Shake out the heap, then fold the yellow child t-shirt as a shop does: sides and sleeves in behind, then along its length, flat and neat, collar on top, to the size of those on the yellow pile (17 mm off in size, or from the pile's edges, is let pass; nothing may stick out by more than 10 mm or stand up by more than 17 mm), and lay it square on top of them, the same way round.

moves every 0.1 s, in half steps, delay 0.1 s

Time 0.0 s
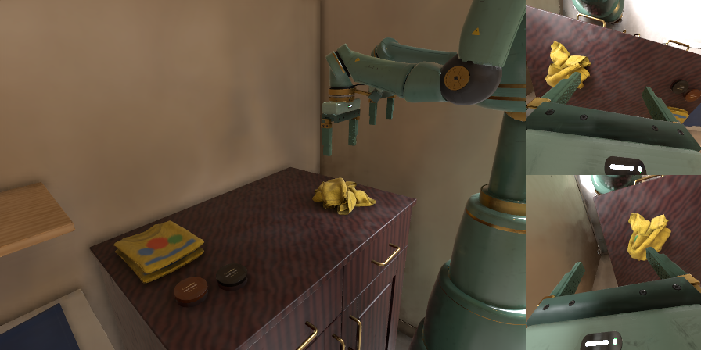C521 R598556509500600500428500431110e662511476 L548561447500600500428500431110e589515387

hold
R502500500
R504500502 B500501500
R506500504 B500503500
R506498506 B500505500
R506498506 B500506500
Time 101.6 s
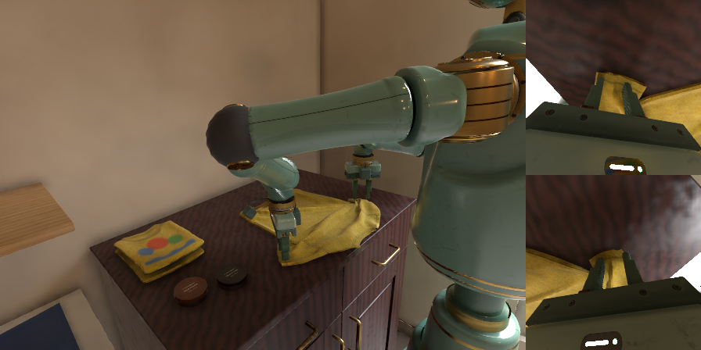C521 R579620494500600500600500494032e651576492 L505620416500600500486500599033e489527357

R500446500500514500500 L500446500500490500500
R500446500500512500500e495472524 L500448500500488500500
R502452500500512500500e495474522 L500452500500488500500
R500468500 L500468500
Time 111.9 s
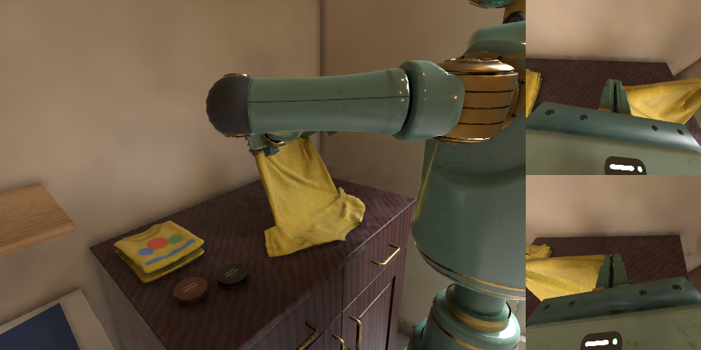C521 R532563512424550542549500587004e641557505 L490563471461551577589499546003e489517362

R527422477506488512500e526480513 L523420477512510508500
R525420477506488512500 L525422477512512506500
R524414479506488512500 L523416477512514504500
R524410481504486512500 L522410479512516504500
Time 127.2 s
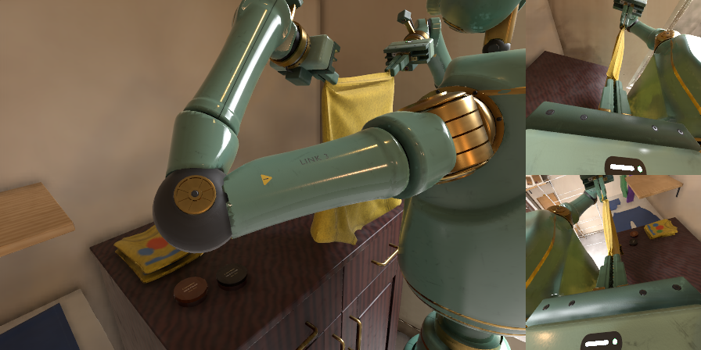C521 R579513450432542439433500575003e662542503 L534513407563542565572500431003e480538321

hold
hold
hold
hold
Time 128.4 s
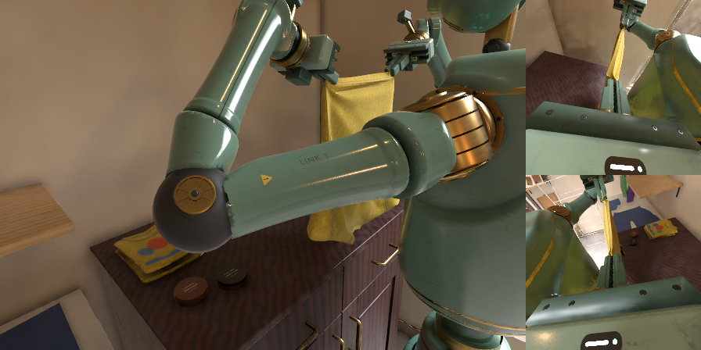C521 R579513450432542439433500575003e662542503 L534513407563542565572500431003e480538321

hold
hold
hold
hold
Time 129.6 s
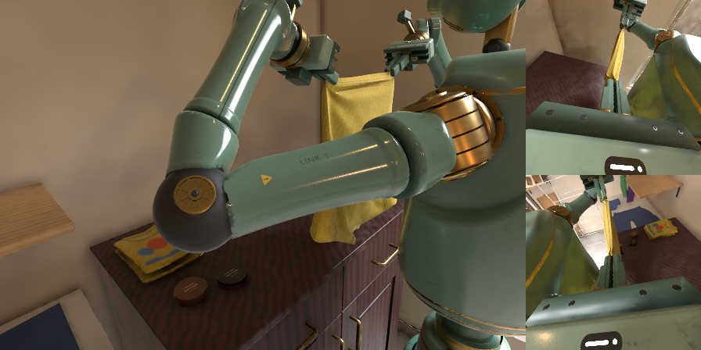C521 R579513450432542439433500575003e662542503 L534513407563542565572500431003e480538321

hold
hold
hold
hold
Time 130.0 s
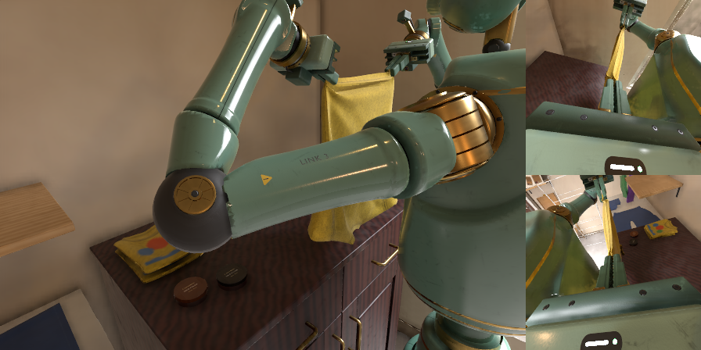C521 R579513450432542439433500575003e662542503 L534513407563542565572500431003e480538321

hold
hold
hold
hold
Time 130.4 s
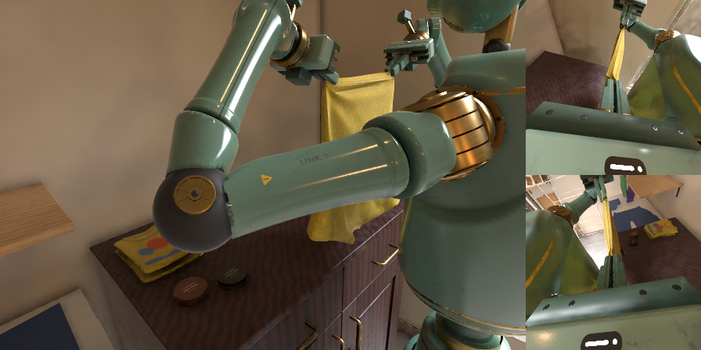C521 R579513450432542439433500575003e662542503 L534513407563542565572500431003e480538321

hold
hold
hold
hold
hold
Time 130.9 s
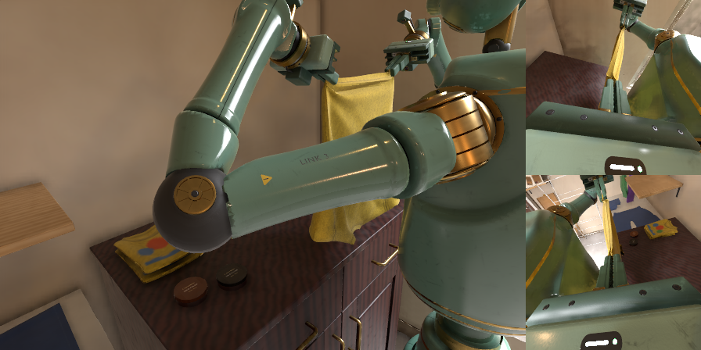C521 R579513450432542439433500575003e662542503 L534513407563542565572500431003e480538321

hold
hold
hold
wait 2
R498514504502502500500e496518498 L496514502500498500500e502518502
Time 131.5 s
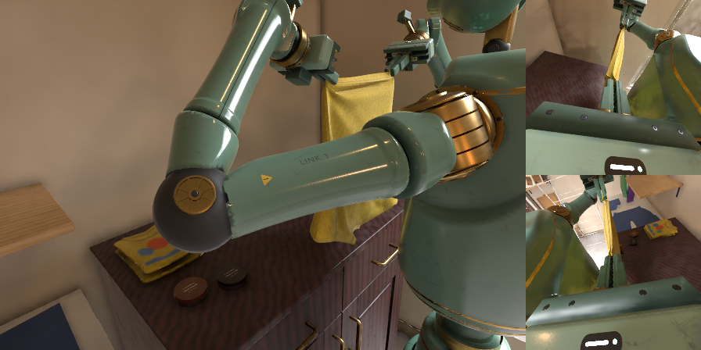C521 R579513450432542439433500575003e662542503 L534513407563542565572500431003e480538321

R494530508e492538494 L492530506500496500500e502536504
R492538510500504500500e488548492 L490538508500496500500e506544506
R490538512500506500500e486548490 L488538510498494500500e506542508
R484536518502510498500e482544490 L482538518498490502500e506538512
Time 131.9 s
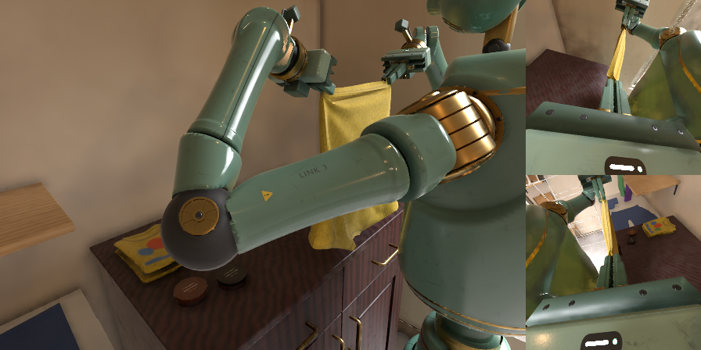C521 R577519452431542441435500576003e660549502 L532519408561542567574500432003e481544321

R477536525504514496500e480536492 L475536525496486504500e504536518
R473536531504516496500e488526492 L471536529496484504500e505536522
R473536531504516496500 L471536529496484504500e505536522
R473536531504516496500 L471536529496484504500e507538524
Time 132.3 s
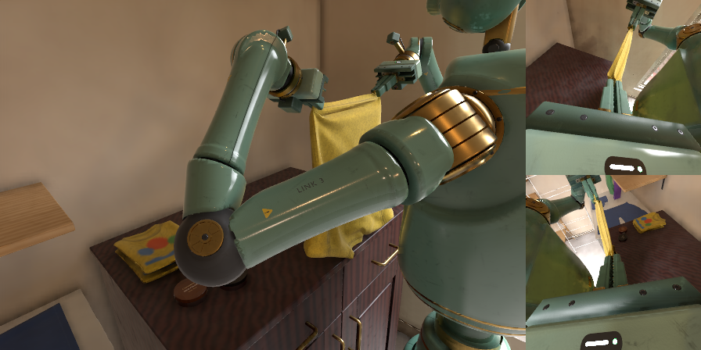C521 R572527457427544448443500582003e657557500 L527527414554544571580500440003e482552325

R473536531504518496500 L471536529496482504500e509536524
R467540535504522494500 L467540535494478504500e508530516
R463544539504526494500 L463544539494474502500
R461546541502530494500 L461548539494470502500
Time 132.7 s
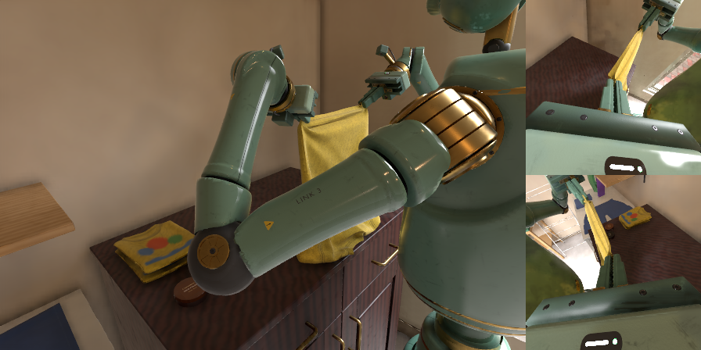C521 R565535464422548460454501589003e656561499 L521535421543548576587500451003e484560330

R463548541502530494500 L461548539494470502500
R463548541504530494500 L461548539494470504500
R463548541504530494500 L461548541494470504500
R463548541502530496500 L461548539494470504500
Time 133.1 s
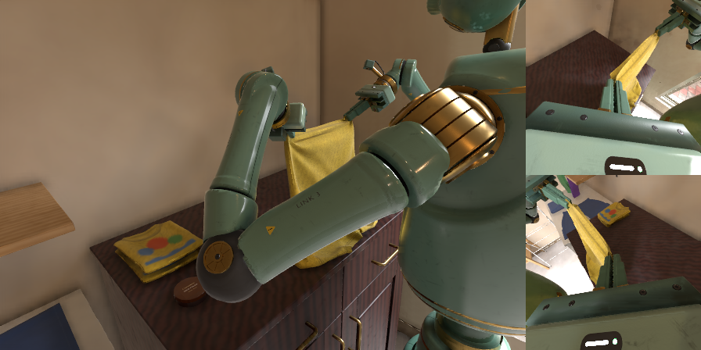C521 R557545472418552477473501596003e655565497 L512545429526552582595499470003e486564331

R463548541502530494500 L461548539494470502500
R465544539502530494500 L465546537494472502500
R467542537502528494500 L467542533494472502500
R469542535500526494500 L469542531494474500500
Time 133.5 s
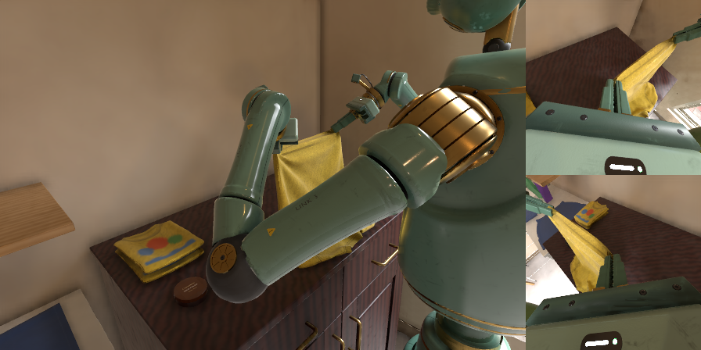C521 R549555480417555494494501600003e651570495 L505555438508556583600500490003e487569336

R469542533500526492500 L469542533494474500500
R469542533500526492500 L469542533492474500500
R469542533500526494500 L469540533492474500500
R471542533500526494500 L471540531494474500500
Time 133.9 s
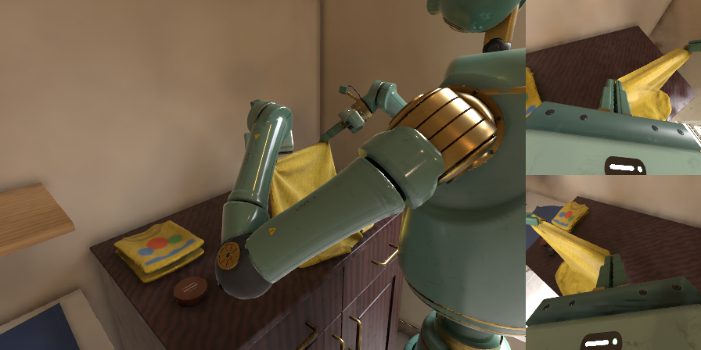C521 R542564487420560509512501599003e645573494 L498564444494560580600499509003e489573341

R471542531500526494500 L471542531494474500500
R471542531500526494500 L471542531494474500500
R473540531502524494500 L473540529494476500500
R482524518502516496500 L482524518496484500500
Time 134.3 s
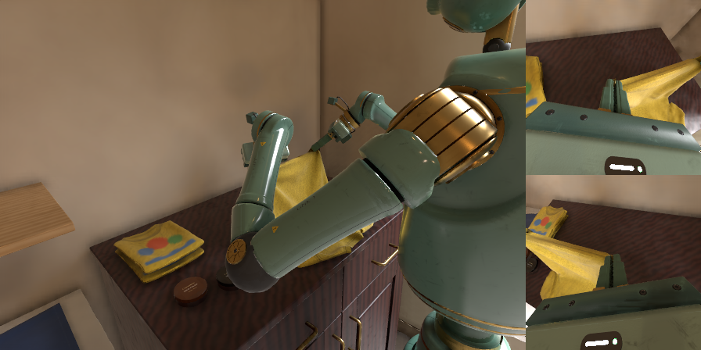C521 R536574494426563522530501596003e638577491 L491573451480563575596499527003e492576348

R494508506 L494508506
hold
hold
hold
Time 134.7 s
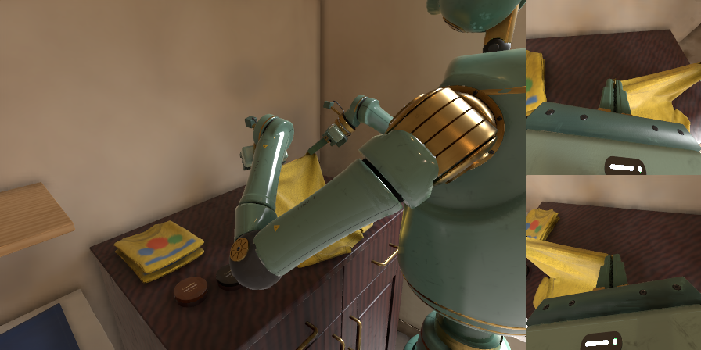C521 R534576495428564526534500594003e635578490 L490575453476564573595500531003e493578351

hold
R502496500
hold
hold
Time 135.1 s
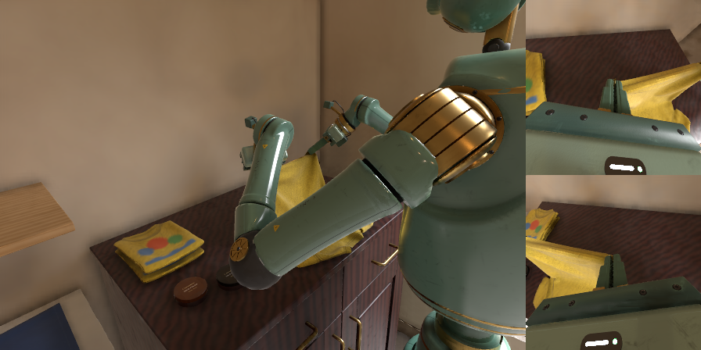C521 R534575496428564526534500594003e635578490 L490575453476564573595500531003e493578351

hold
hold
R500498498
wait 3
R488518512500508498500 L488516512498494500500
R475536527498514498500e476518483 L477536525498486500500
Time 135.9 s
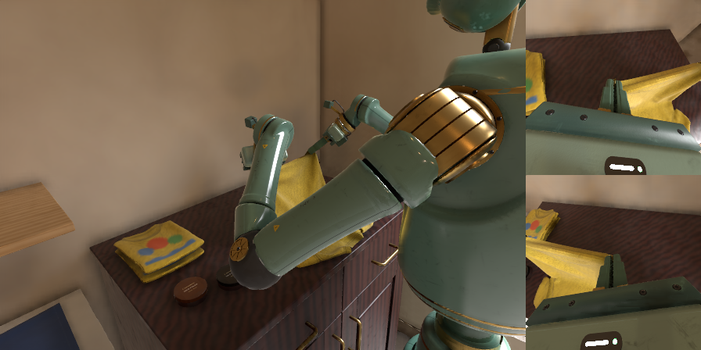C521 R534575496428564527535500594003e635578490 L490575453476564573595500531003e493578351

R469546533498518498500 L469546533498482500500
R469546533500518498500 L469544535500482500500e523522529
R471544531500518498500 L469544533500482500500e523520529
R471544531500518498500 L471544531500482500500
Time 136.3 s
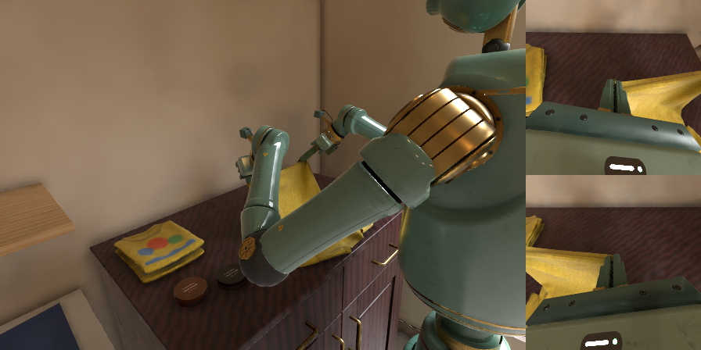C521 R528584502432566533544500590003e630581486 L484584459469566569591500541003e496581356

R469544533500518500500 L469544531498482500500
R469546533500518500500 L469544533498482500500
R471546533500518498500 L471544533498482500500
R471544531500518498500 L471544531500482500500
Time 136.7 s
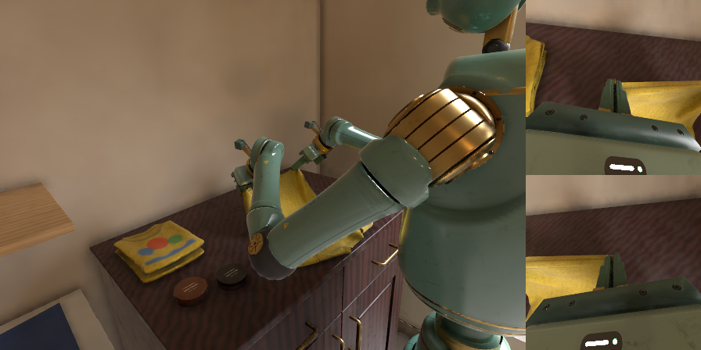C521 R521594509438567542556500583003e624583483 L477594467460567563584500554003e500583363

R471542529500514500500 L471542531500486500500
R473542529500512500500 L471540529500488502500
R473542531500510500500 L473538529502490502500
R473540529502510500500 L473540529502490500500
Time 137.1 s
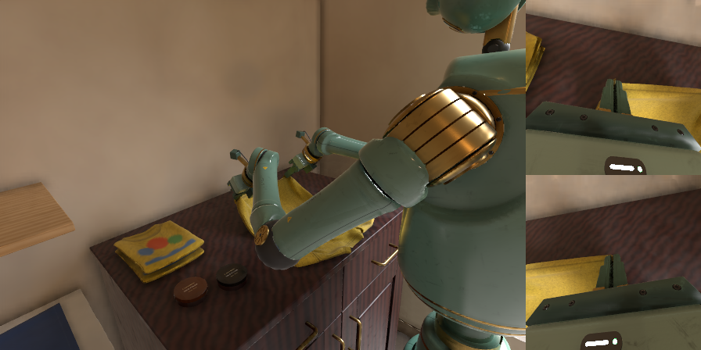C521 R515604516443567547564500577003e617583481 L471603473454567558579501562003e502583370

R473540529502510502500 L471540531500490500500
R473542529500510502500 L471540531500490500500
R473542531500510500500 L473540529500490502500
R475540529500510500500 L473538527502490502500
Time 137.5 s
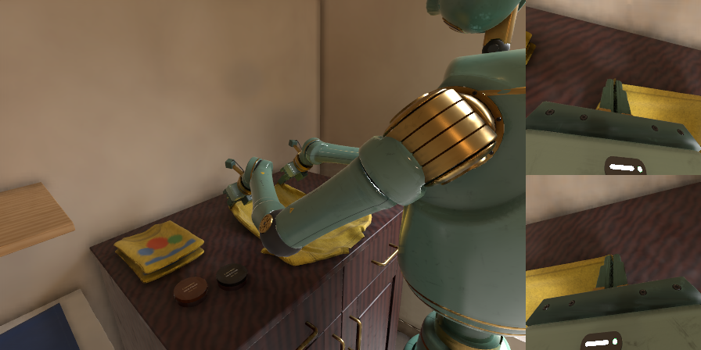C521 R509611521446567551569500573003e610581479 L465611479451567555575500566003e505581377

R480532520 L478532521502494500500
R488526512 L486524514
R490522510 L492522510
R492522510 L492520510
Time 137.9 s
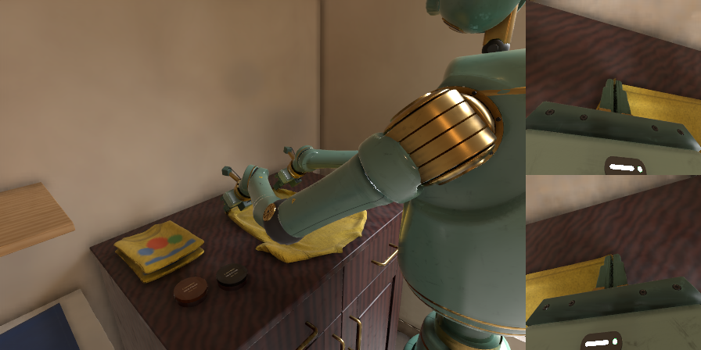C521 R505619526448567553572500570003e603578477 L460619483448567553572500570003e507579383

R494514506
L498504502
hold
hold
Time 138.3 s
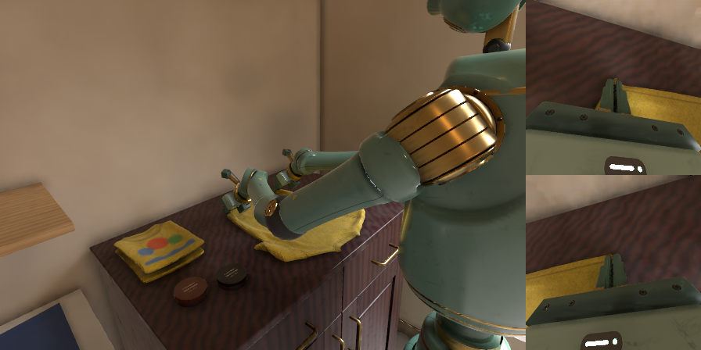C521 R503621527448567553572500569003e601577476 L460621485448567553572500570003e507578385

R508504506500500500533 L494502492500500500534
R514504512 L488502486
R516502514 L486500484
R512496510 L490494488
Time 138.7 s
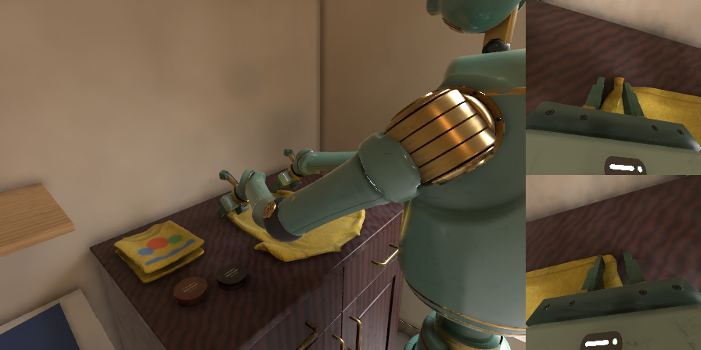C521 R505622529448567553572500570036e602578477 L458622483448567553572500570037e507578384

R512484504 L498482488
R512470496 L504470488
R514464492 L508464488
R516460488 L510460486
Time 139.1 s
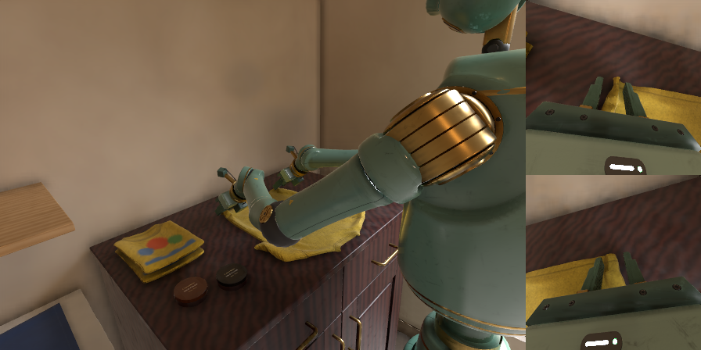C521 R508618529448567553572500570036e605578479 L458618480448567554572500569037e505579381

R520450480500500498500 L520450480498500500500e498512480
R527438471498500498500e524514501 L527438471498500498500
R533432467498500498500 L533432465498500498500
R535430465498500498500 L533432465498500498500
